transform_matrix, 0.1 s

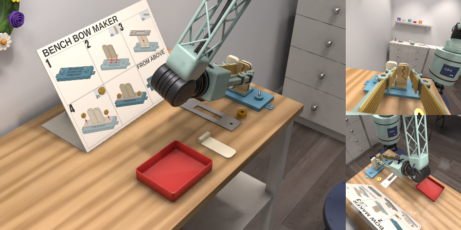R 574 -314 100, -89 -31 -34, -32 95 0, 50. Base. Camera 1419 653 881, -43 -68 -60, -85 53 1
matrix: -0.325 -0.325 -0.888 0.574 -0.111 0.946 -0.305 -0.314 0.939 -0.001 -0.344 0.100; gripper: 0.050
base: 0.000 0.000 0.000

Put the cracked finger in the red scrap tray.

matrix: -0.326 -0.323 -0.889 0.575 -0.110 0.946 -0.304 -0.313 0.939 -0.002 -0.344 0.100; gripper: 0.010
